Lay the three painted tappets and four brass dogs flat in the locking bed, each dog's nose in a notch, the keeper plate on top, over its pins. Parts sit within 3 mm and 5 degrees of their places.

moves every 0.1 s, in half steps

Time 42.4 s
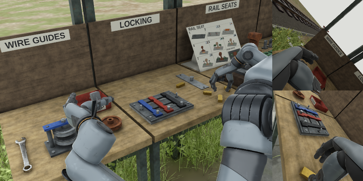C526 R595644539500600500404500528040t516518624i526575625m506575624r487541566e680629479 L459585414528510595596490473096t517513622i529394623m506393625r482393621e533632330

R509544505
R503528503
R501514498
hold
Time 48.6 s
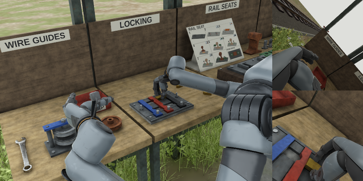C526 R520653544500600500448500586017t517530623i525563625m506563624r487542557e616631501 L459585415528511595596489473096t517513622i529394623m506393625r482393621e533632330

hold
hold
hold
R501500498t500507499i500495499m500497499
Rt500501500i500499500m500499500
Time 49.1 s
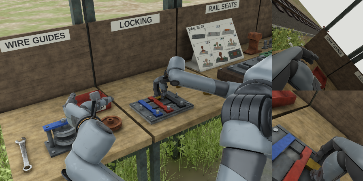C526 R520653544500600501448500586017t517530623i525563625m506563624r487542557e616631501 L459585415528511595596489473096t517513622i529394624m506393625r482393621e533632330

Rt500499500i500501500m500501500
R500498500t500499500i500502500m500502500
R500490500t500498500i500502500
R500478500t500497500i500503500m500503500
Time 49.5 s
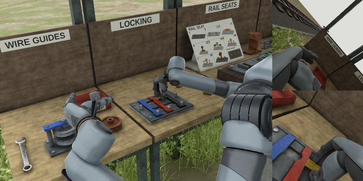C526 R520652544500600501448500586021t517528623i525565625m506565625r487542557e616631501 L459585415528511595596489473096t517513622i529394623m506393625r482393621e533632330

R503458503t500491500i501509500m500509500r500499504
R506442508i501509500m500509500r500499505
R519450524500498500500r500499505
R535470545500496500500r500500506
